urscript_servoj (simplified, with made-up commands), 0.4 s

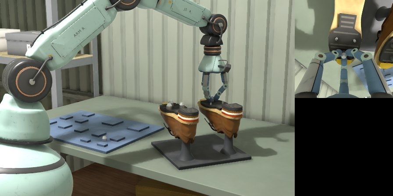R joints 27 38 67 4 67 -150, 535 -271 952, 0 0 -100, -53 85 0, 13, tips 0 -14 146, 13 7 146, -12 8 147. Torso joints 232. Base. Camera -780 -982 1295, 78 59 -23, 60 -80 -1
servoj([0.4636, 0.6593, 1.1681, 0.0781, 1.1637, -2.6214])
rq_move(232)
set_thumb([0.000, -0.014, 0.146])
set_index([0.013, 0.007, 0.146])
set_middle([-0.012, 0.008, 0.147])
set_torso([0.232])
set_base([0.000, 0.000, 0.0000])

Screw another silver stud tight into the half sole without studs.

servoj([0.4638, 0.6604, 1.1644, 0.0782, 1.1686, -1.7596])
rq_move(255)
set_thumb([0.000, -0.002, 0.140])
set_index([-0.003, -0.002, 0.137])
set_middle([0.004, -0.003, 0.137])
